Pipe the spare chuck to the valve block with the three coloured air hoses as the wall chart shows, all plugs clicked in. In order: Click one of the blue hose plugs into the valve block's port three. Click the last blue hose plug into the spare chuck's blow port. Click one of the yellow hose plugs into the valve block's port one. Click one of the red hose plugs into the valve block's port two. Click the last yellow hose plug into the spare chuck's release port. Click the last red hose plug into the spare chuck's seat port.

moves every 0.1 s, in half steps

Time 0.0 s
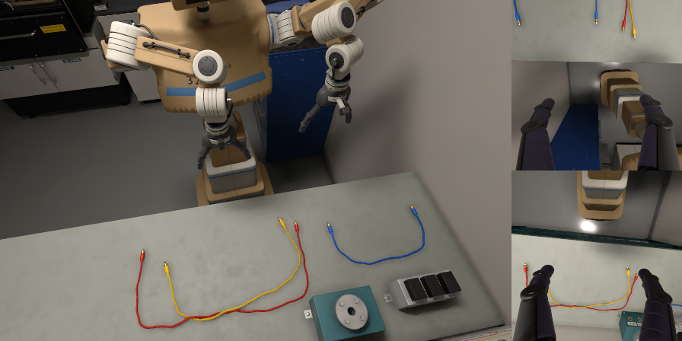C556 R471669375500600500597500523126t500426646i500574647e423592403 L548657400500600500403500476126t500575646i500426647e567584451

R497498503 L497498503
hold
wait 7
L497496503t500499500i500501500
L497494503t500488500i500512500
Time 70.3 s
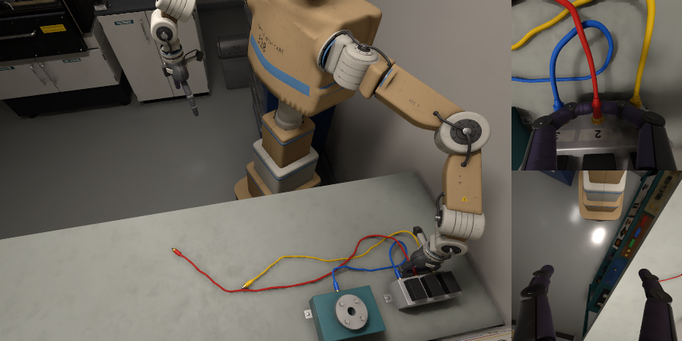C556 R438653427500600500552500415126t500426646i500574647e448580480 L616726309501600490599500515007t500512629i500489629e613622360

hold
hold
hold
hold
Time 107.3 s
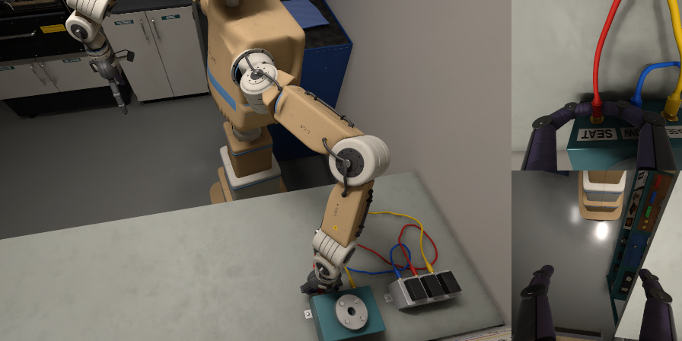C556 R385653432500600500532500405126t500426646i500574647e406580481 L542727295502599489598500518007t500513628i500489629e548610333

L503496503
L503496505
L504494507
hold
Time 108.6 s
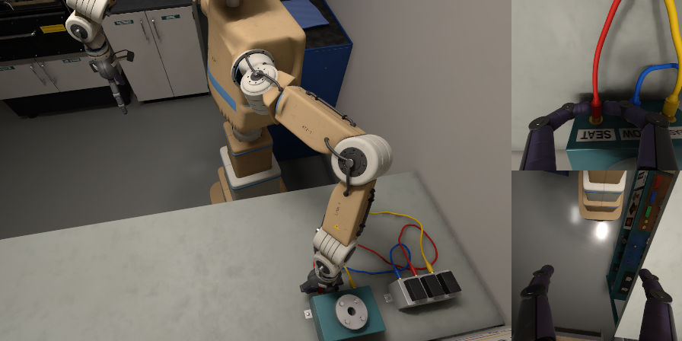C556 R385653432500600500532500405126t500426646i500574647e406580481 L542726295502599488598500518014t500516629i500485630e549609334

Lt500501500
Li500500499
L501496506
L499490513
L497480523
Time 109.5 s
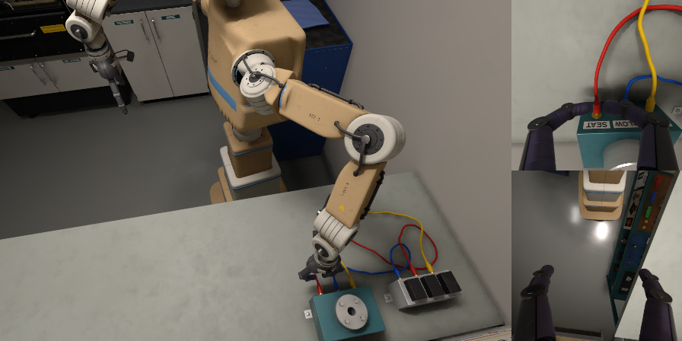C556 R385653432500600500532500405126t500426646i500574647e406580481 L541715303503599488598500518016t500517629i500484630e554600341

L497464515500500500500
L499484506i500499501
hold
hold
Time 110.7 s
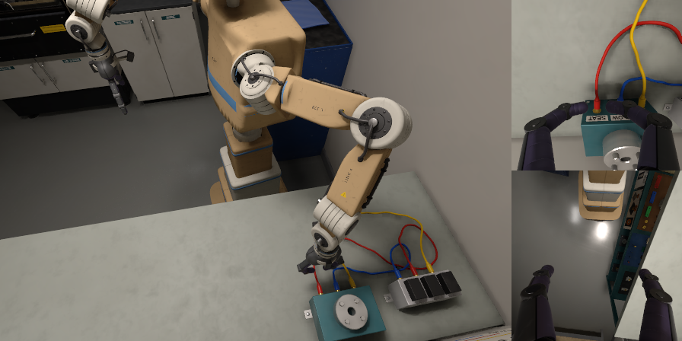C556 R385653431500600500532500405126t500426646i500574647e406580481 L540709306503599488598500518030t500524631i500477632e556596344

L491438558t500524514i500468516e521458546
L489430566t500532514i500463512
L490434562t500537509i500466504
L493446551t500527503
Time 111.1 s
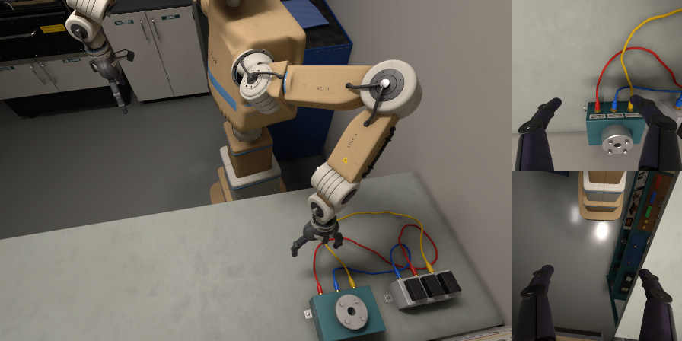C556 R385653432500600500532500405126t500426646i500574647e406580481 L538696318503599487598499518117t500565647i500432647e559586354

L496462536t500515500
L497476523t500505499i500497500
L499488513
L499494506
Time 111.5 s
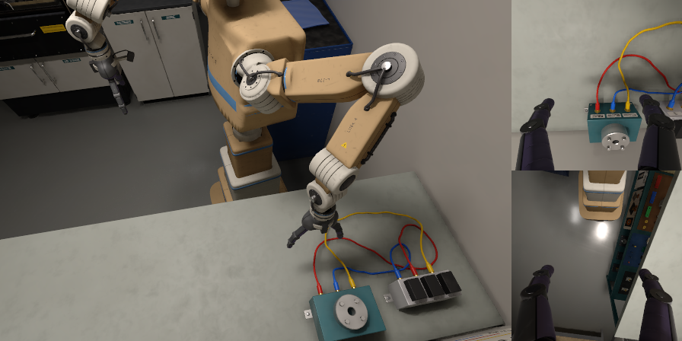C556 R385653432500600500532500405126t500426646i500574647e406580481 L537692322503599488598499519126t500574646i500426646e560582359

hold
hold
hold
hold
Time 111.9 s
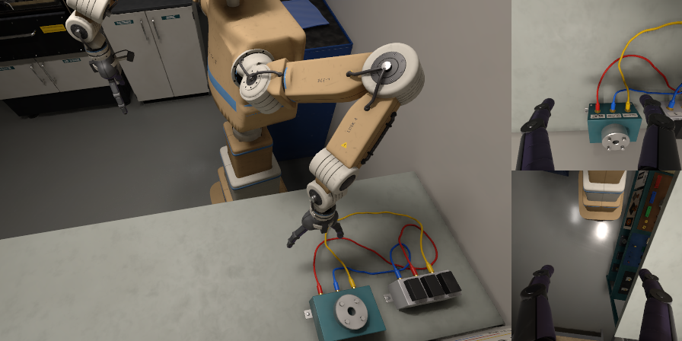C556 R385653432500600500532500405126t500426646i500574647e406580481 L537692322503599488598500518126t500574646i500426646e560582359

hold
hold
hold
hold
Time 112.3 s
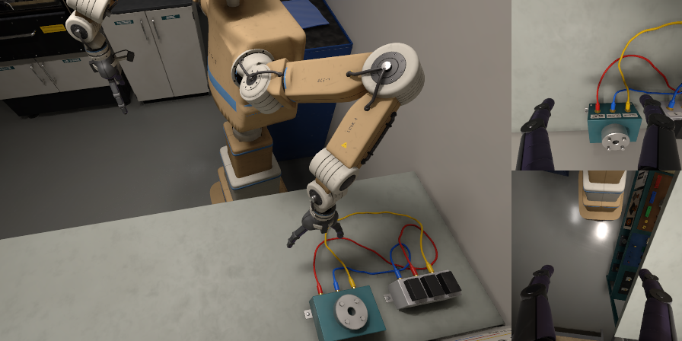C556 R385653432500600500532500405126t500426646i500574647e406580481 L537692322503599488598500518126t500574646i500426646e560582359

done
